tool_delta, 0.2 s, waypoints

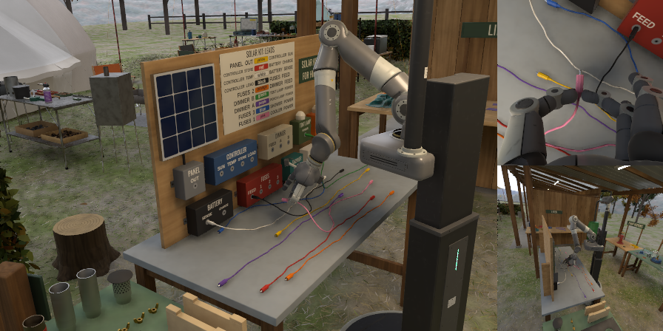R 134 746 1683, -48 87 12, 16 -5 99, 5, tips 0 -16 159, 30 94 177, 0 12 161, -30 95 176. Base. Camera 851, -1 33 94, 100 4 0

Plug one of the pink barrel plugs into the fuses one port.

R496551504492500516495t500514491i500500500m500478486r500500500 B500500500
